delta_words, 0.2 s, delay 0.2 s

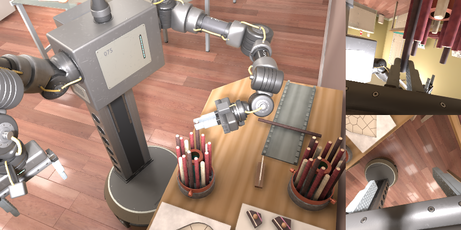R -358 565 322, 0 100 0, -70 0 -71, 110. L 11 727 635, -96 25 -10, 10 0 -99, 13. Base. Camera 1813, -7 73 68, 100 10 0

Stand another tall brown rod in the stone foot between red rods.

R right 0 L down 21 tipaway 0 close 13 B500500500
